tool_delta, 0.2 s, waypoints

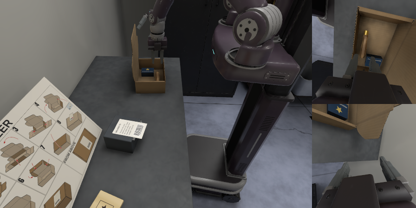R -70 413 1157, -61 74 -29, -69 -67 -27, 88. L 7 477 901, 0 100 0, -100 0 -1, 34. Base. Camera 604, 0 66 75, 100 0 0

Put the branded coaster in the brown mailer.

R500500500500500500500 L527502463500500502540 B500500500
